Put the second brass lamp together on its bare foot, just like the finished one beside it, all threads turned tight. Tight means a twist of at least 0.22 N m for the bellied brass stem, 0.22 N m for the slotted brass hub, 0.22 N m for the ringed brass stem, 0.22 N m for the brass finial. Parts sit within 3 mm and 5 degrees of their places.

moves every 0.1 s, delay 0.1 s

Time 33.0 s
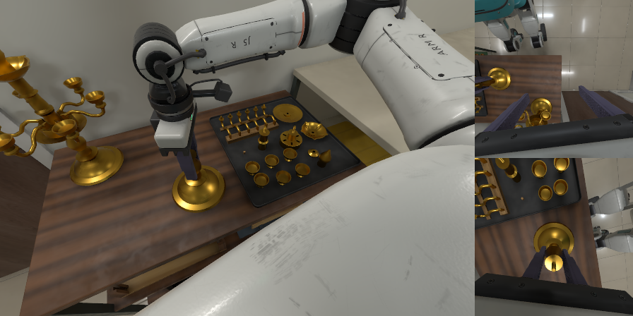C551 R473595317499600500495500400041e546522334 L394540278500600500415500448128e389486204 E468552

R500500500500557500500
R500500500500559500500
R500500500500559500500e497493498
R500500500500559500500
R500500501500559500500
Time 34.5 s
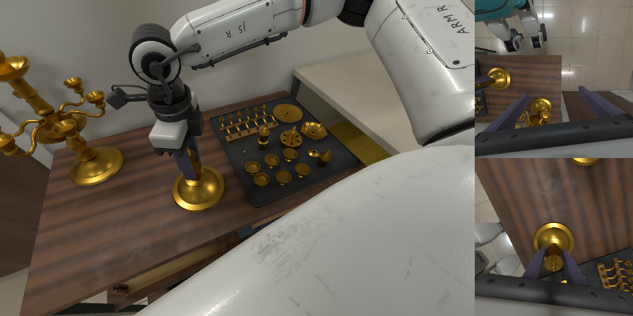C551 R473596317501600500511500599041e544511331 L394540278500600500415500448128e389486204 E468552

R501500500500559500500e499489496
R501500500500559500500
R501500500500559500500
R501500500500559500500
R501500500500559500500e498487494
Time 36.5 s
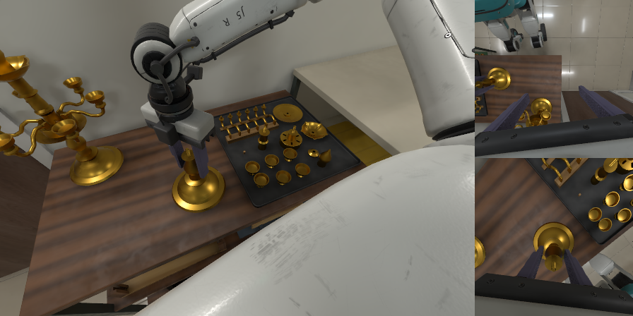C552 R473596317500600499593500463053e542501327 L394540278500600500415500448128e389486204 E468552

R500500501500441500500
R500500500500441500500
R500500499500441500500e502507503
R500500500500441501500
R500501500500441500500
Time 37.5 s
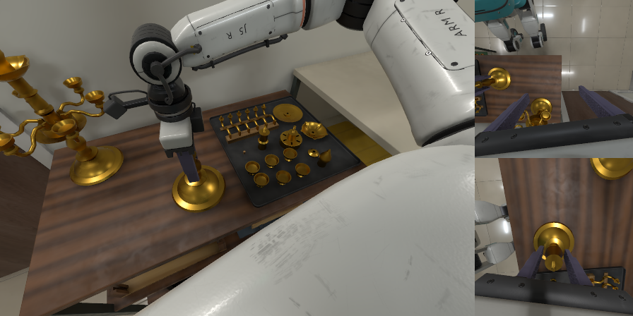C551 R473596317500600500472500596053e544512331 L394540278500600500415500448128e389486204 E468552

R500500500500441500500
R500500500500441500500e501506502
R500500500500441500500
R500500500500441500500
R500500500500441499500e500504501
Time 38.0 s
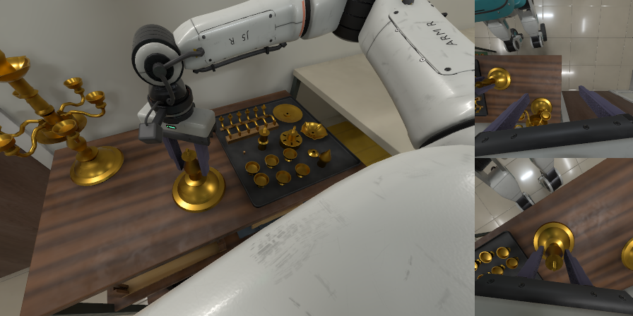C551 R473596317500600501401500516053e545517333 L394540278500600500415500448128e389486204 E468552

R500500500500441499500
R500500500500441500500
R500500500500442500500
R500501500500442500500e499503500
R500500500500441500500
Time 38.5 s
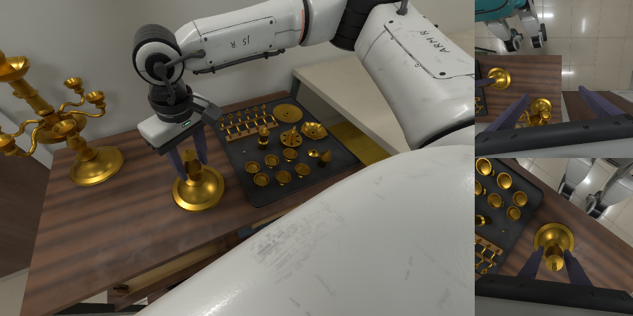C551 R473596317500600500442500418053e546520333 L394540278500600500415500448128e389486204 E468552

R500499500500445500500
R500500500500466500500
R500501500500488500500
hold
hold
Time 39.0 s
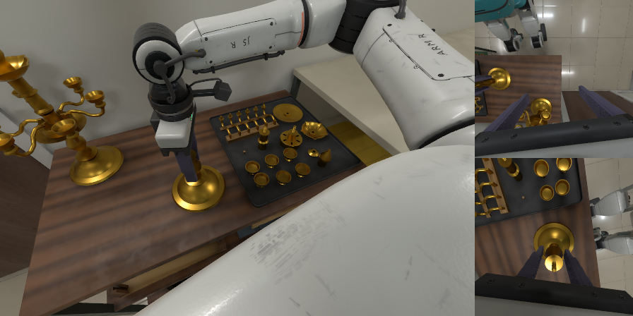C551 R473596317499600500503500400053e546522334 L394540278500600500415500448128e389486204 E468552

R500500500500501500460
R500500500500500500460
R500500500500500500460
hold
hold
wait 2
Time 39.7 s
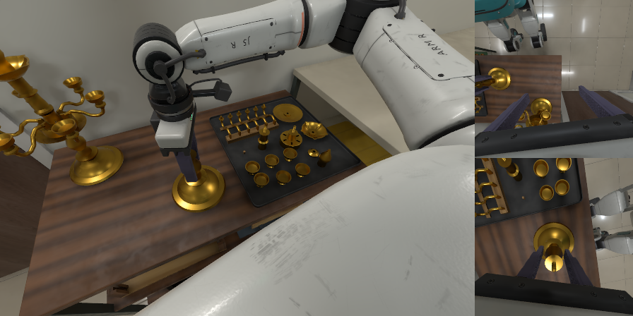C551 R473596317499600500503500400053e546522334 L394540278500600500415500448128e389486204 E468552

hold
R500500500500500500490
R500500500500500500490
R500500500500504500490
R500500500500525500500
R500500500500547500500e500493499
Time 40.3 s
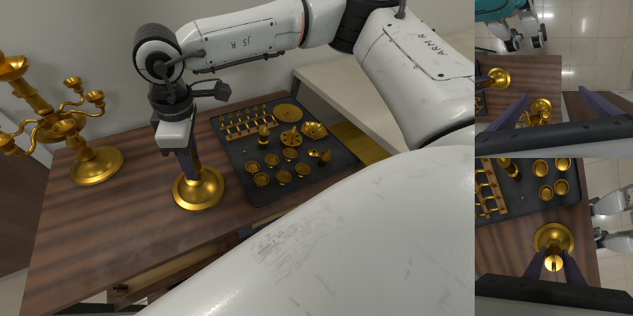C551 R473596317499600500500500400041e546522334 L394540278500600500415500448128e389486204 E468552

R500500500500557500500
R500500500500559500500
R500500500500559500500
R500500501500559500500e498493498
R500500501500559500500
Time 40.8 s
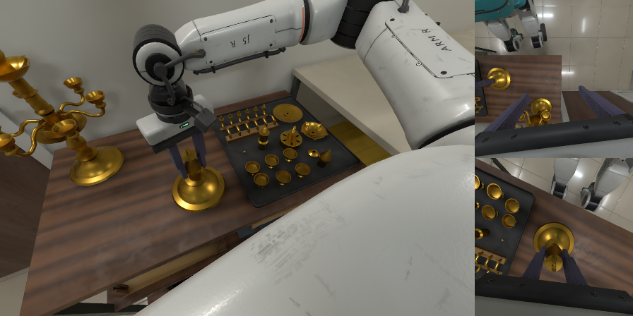C551 R473596317499600500415500447041e546519333 L394540278500600500415500448128e389486204 E468552

R500500501500559500500
R501500501500559500500
R501500501500559500500e498492498
R501500501500559500500
R501500500500559500500
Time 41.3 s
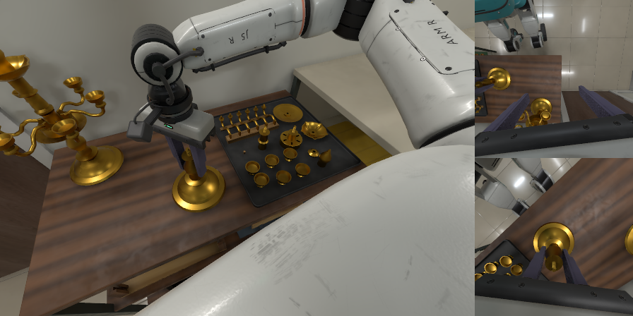C551 R473596317500600501410500544041e545515332 L394540278500600500415500448128e389486204 E468552

R501500500500559500500e499490497
R501500500500559500500
R501500500500559500500
R501500500500559500500
R501500500500559500500e499491497
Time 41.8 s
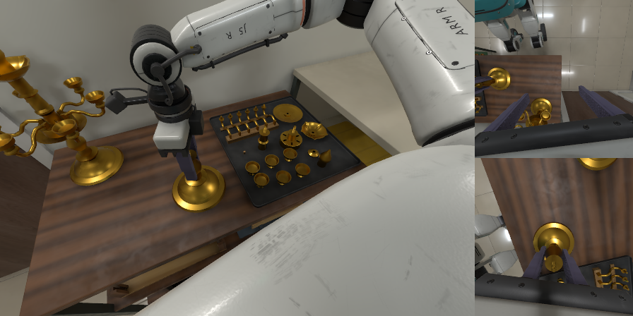C551 R473596317500600500511500599041e544511331 L394540278500600500415500448128e389486204 E468552

R501500500500559500500
R501500500500559500500
R501500500500559500500e499489496
R501500500500559500500
R501500500500559500500
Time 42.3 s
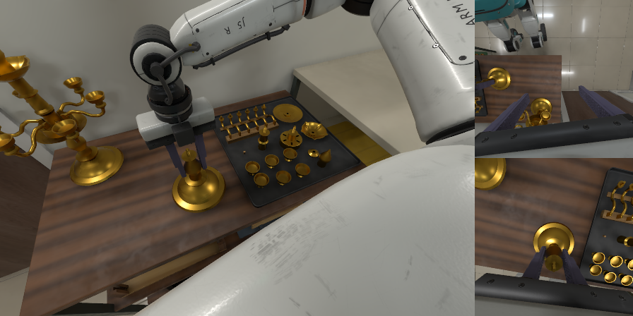C552 R473596317500600500594500533041e543506329 L394540278500600500415500448128e389486204 E468552

R500500500500559500500
R500500500500559500500e497486493
R500500500500559500500
R500500500500555500512
R500500500500534500500
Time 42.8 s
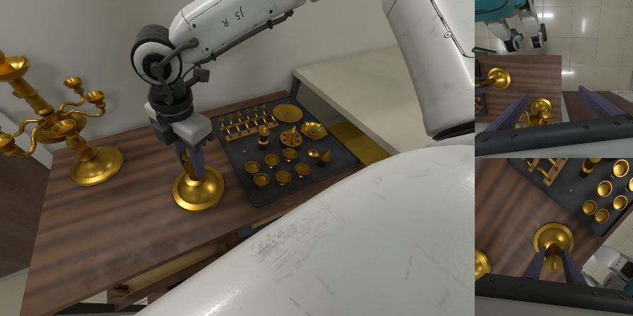C551 R473596317500600499571500429041e542500326 L394540278500600500415500448128e389486204 E468552

R500500500501512500500
hold
R500499500500496500500
R500499500500478500500
R500500500500459500500
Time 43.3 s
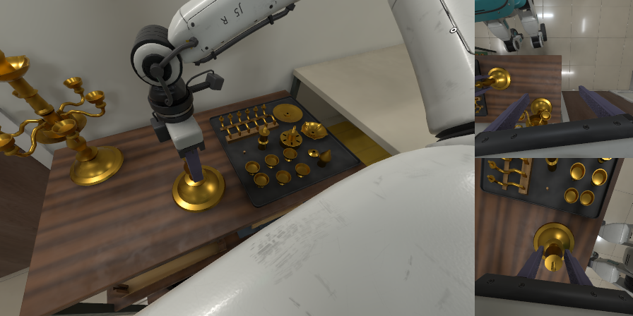C551 R473596317500600500548500412053e541498325 L394540278500600500415500448128e389486204 E468552

R500501500500450500500
R500500500500449500500
R500500500500449500500
R500500500500449500500e502508504
R500500500500449500500
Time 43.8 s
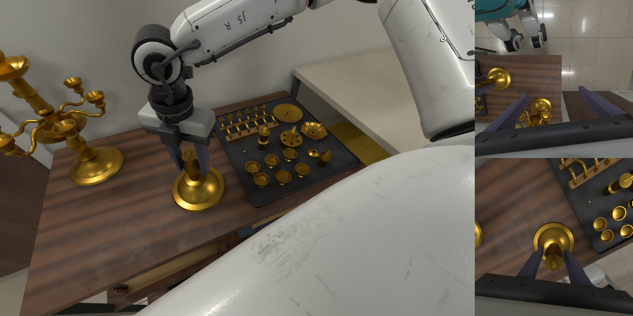C551 R473596317500600500598500482053e543504328 L394540278500600500415500448128e389486204 E468552

R500500500500448500500
R500500500500448500500
R500500500500449500500
R500500500500449500500e501506502
R500500500500453500500
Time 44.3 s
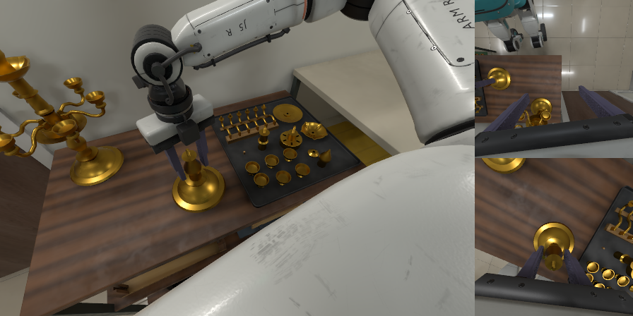C551 R473596317500600500570500572053e544509330 L394540278500600500415500448128e389486204 E468552

R500500500500471500500
R500500500500490500500
R500500500500498500500
hold
hold
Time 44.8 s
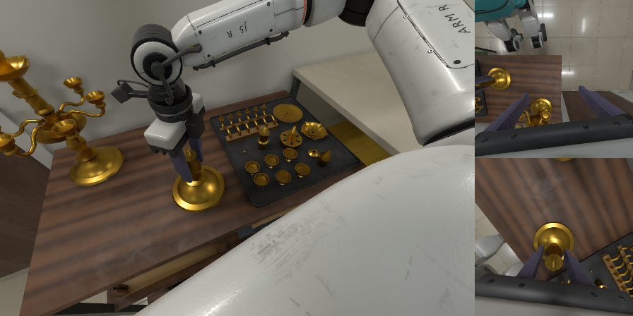C551 R473596317500600500531500595053e544511331 L394540278500600500415500448128e389486204 E468552

R500500500500501500460
R500500500500500500460
R500500500500500500460
hold
R500500500500500500460
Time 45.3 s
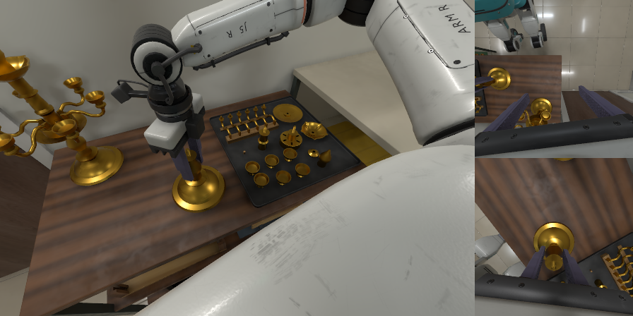C551 R473596317500600500531500595041e544511331 L394540278500600500415500448128e389486204 E468552

R500500500500500500490
R500500500500503500490
R500500500500520500490
R500501500500538500500
R500501500500546500500e498491497
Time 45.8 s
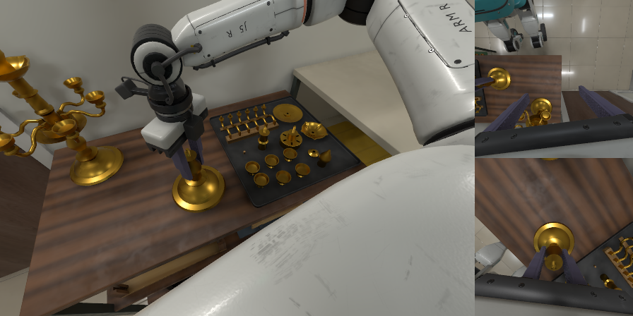C551 R473596317500600500543500590041e544510331 L394540278500600500415500448128e389486204 E468552

R500501500500548500500
R500501500500548500500
R500501500500548500500
R500501500500548500500e498489495
R500501500500548500500
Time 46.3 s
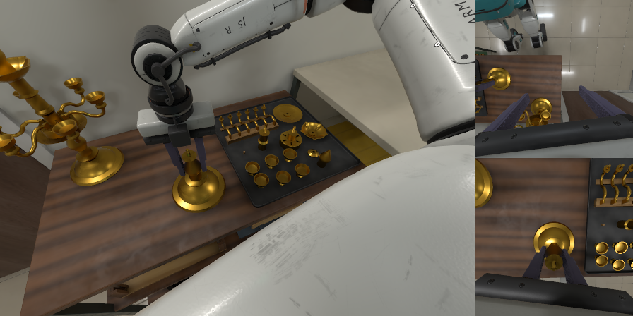C551 R473596317500600500599500514040e543506329 L394541278500600500415500448128e389486204 E468552

R500501500500548500500
R501501500500544500500
R501501500500528500500
R501501500500511500500
hold
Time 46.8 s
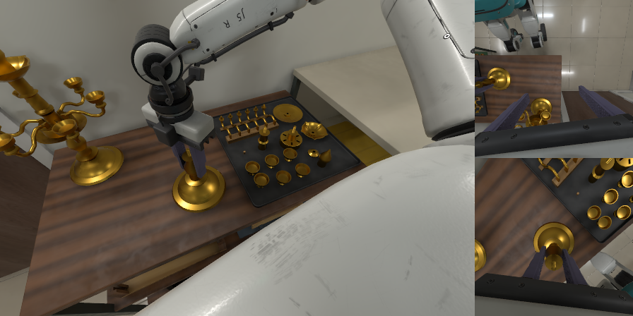C551 R473596317500600500585500448041e542502327 L394540278500600500415500448128e389486204 E468552

R500501500
R500501500500502500513
hold
hold
hold
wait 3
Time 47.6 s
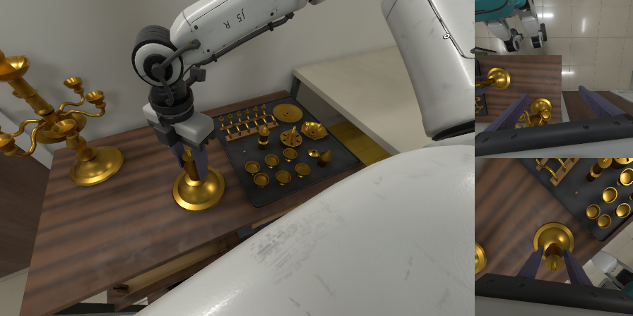C552 R473596317500600500584500446054e542502327 L394540278500600500415500448128e389486204 E468552

hold
R500486500
R500471500
R500466500
R501468501
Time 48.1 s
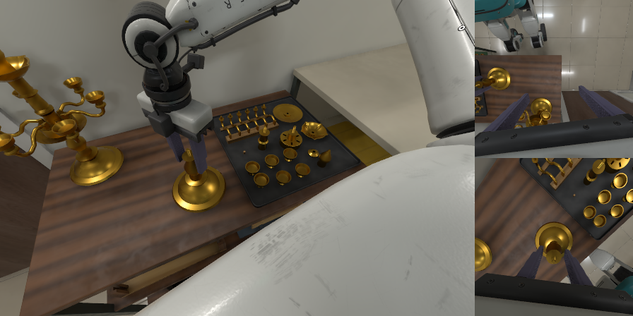C551 R473588317499600500584500446054e544499326 L394540278500600500415500448128e389486204 E468552

R503473504
R507479508
R512485513500499500500
R517490518
R522495523
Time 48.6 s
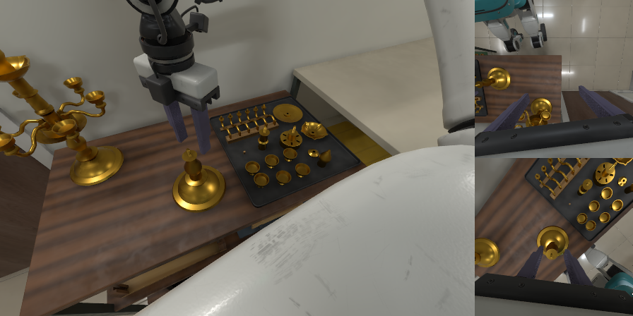C551 R477576321499600500585501447054e550495324 L394540278500600500415500448128e389486204 E468552

R526499527500499500500
R530503532
R534506536500499499500e529509501
R538511540500498499500
R541514544
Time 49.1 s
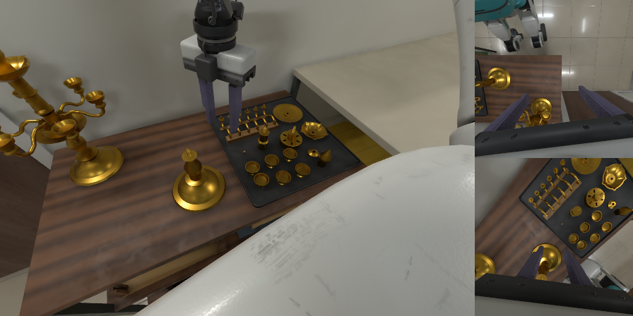C551 R493577338499600499586500448054e565499326 L394540278500600500415500448128e389486204 E468552

R543517545500499500500
R543518546500498500540
R542520546501498499540
R542522545501499499540
R542523545501499500540
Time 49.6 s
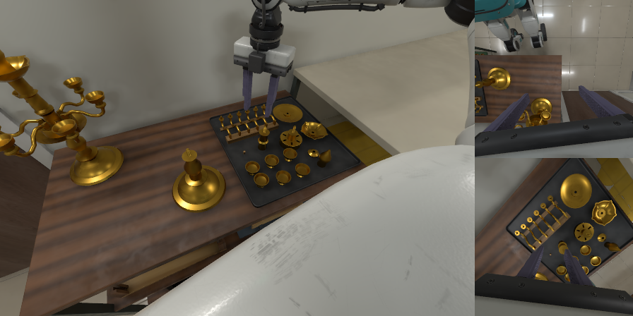C551 R517587362499600499587500451054e581510326 L394540278500600501415500448128e389486204 E468552

R542524545501498500540
R541525544501498499540
R540526543501499499530
R536526540501499500500
R531525535
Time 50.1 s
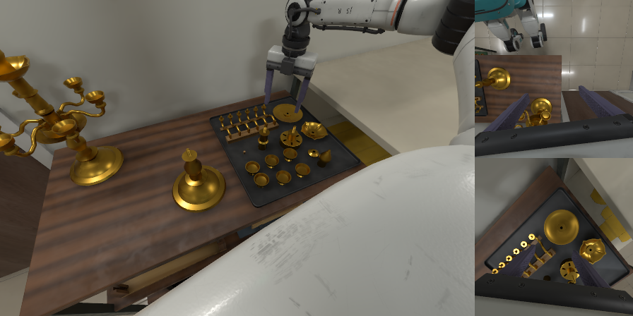C551 R540601386500600498588500453106e584520327 L394540278500600501415500448128e389486204 E468552

R521522525501499500500
R511518514
R502510507
hold
R499500500
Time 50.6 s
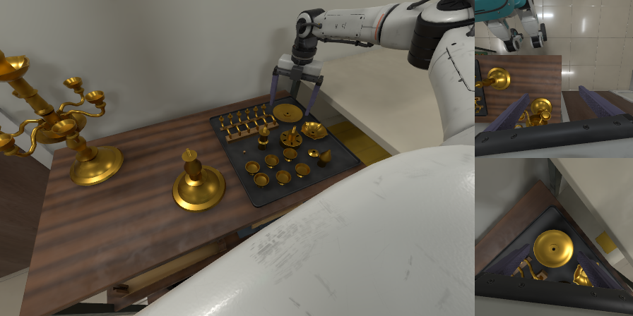C552 R549610395499600499589500455124e580526329 L394540278500600500415500448128e389486204 E468552

R500500500501500500500
hold
hold
R499508500
R500515499
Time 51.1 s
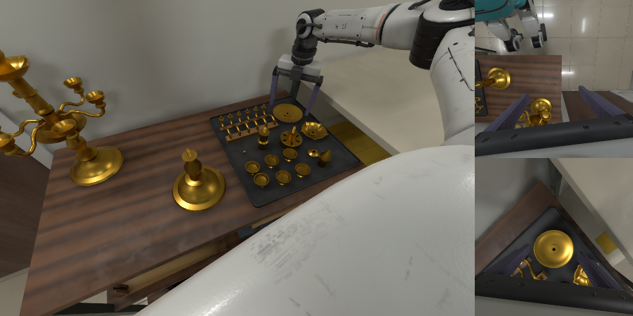C551 R549610395499600500589501454124e581526329 L394540278500600500415500448128e389486204 E468552

R500515499
R500511500
hold
R500501500
R500500500
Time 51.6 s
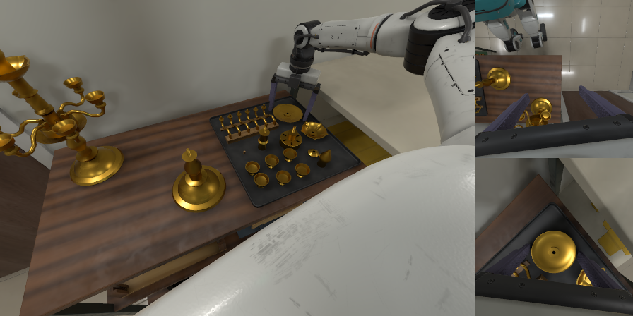C551 R549616395499600500589500455124e580529330 L394540278500600500415500448128e389486204 E468552

hold
R500500500500500500460
R500500500500500500460
R500500500500500500460
hold
R500500500500500500460
R500500500500500500490
R500498500500500500490
R499486499500500500490
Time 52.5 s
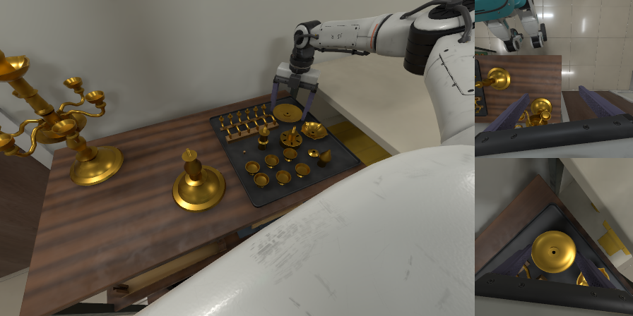C551 R549616395499600500589500454110e580529330 L394540278500600500415500448128e389486204 E468552

R498473498
R495469496500499500500
R493471493500498500500
R490472489500498500500
R487472486500498500500
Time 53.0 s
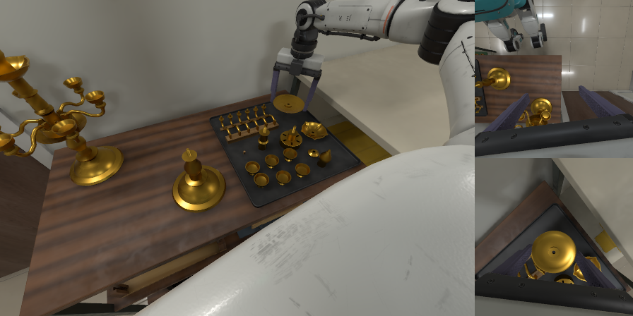C552 R546603393500600500590500456110e582524328 L394540278500600500415500448128e389486204 E468552

R483474482500497500500
R480475480499496500500e502486496
R477476476499495500500
R474477473499495500500
R472478470500494500500
